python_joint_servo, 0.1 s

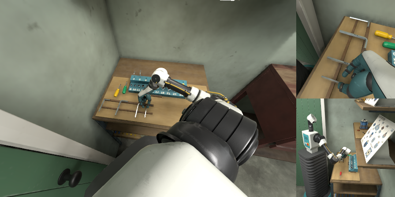R joints -8 50 116 80 -79 -7, 315 -280 57, -43 26 -87, 77 61 -19, 5, tips 15 33 125, 16 61 126, 6 43 74, -10 40 66, -22 39 60. Torso joints 447. Base. Head -43 55. Camera 43 -54 658, 42 -38 -82, -68 -74 0
arm.servo_j([-0.139, 0.870, 2.024, 1.404, -1.387, -0.121])
arm.gripper.move(0.005)
arm.move_thumb(0.015, 0.033, 0.125)
arm.move_index(0.016, 0.061, 0.126)
arm.move_middle(0.006, 0.043, 0.074)
arm.move_ring(-0.010, 0.040, 0.066)
arm.move_little(-0.022, 0.039, 0.060)
torso.move(0.447)
base.move(0.000, 0.000, 0.000)
head.move(-0.745, 0.966)

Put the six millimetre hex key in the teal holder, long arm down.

arm.servo_j([-0.130, 0.862, 2.017, 1.400, -1.396, -0.125])
arm.move_thumb(0.015, 0.032, 0.125)
arm.move_index(0.015, 0.061, 0.126)
arm.move_little(-0.021, 0.039, 0.060)
head.move(-0.744, 0.964)
